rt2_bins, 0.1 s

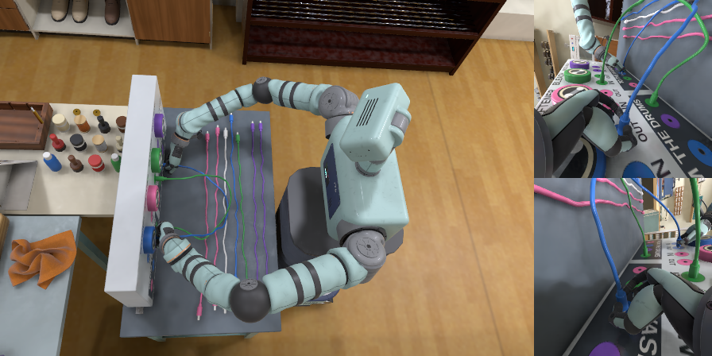R 599 -213 48, 57 0 -82, -1 100 0, 6, tips 16 26 90, 16 51 92, 6 38 53. L 595 93 163, 58 0 -82, 0 100 0, 6, tips 15 -25 90, 16 -50 92, 6 -38 52. Base. Camera 414 456 1382, -13 -42 -90, -99 4 12

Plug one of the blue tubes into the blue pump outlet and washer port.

0 125 128 128 128 128 128 227 128 126 128 128 129 128 128 128 128 126 128 128 128 128 128 228 128 130 128 128 127 128 128 128 128 128 128 128
